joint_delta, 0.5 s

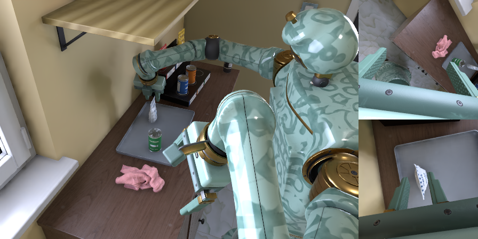R joints 89 44 -80 88 122 -141 14, 544 -341 923, -6 -38 -92, -99 15 0, 33. L joints 100 63 -43 129 -129 137 36, 403 258 1159, 40 -18 -90, 29 -91 30, 110. Torso joints 271. Base. Camera 403 632 1609, 2 -78 -63, -100 -7 5

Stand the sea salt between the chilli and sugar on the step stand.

R424490527486398563449500 B500500500
